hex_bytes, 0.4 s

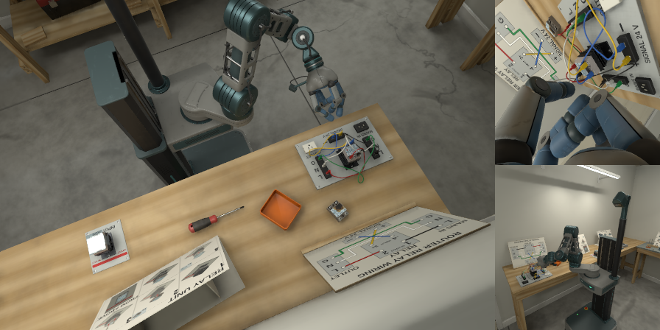R 218 972 572, 39 54 -75, 84 11 53, 13, tips 0 -18 158, -23 0 98, 0 14 158, 12 0 135. Base. Camera 1996, -7 92 38, 100 7 0

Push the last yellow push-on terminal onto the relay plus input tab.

7F87FD7E8800800800DCF8007857FF80080080080084C8027B4800863800800800
